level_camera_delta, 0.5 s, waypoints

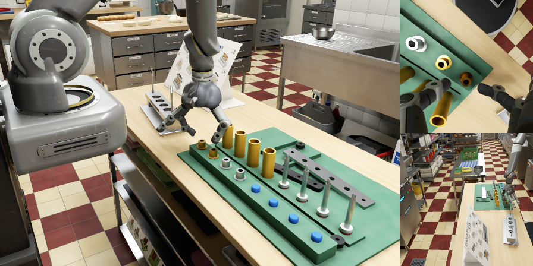R 6 457 925, 0 100 0, -91 0 41, 52, tips 0 -44 170, 30 125 156, 0 31 160, -30 125 156. Base. Camera 1375, 0 44 90, 100 0 0

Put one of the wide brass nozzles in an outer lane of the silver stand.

R501502500501500500486t500506490i500500501m500497500r500500501 B500500501
